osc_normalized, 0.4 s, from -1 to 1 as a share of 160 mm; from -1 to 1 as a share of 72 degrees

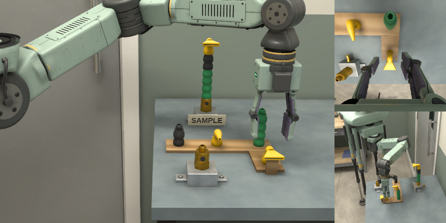R 757 -181 926, 0 0 -100, 91 -41 0, 57. Base. Camera 186 -847 1291, 41 84 -36, 90 -43 1

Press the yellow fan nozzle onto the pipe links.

[-0.006, 0.000, -0.071, 0.000, 0.000, 0.000, 0.07, 0.000, 0.000, 0.000]
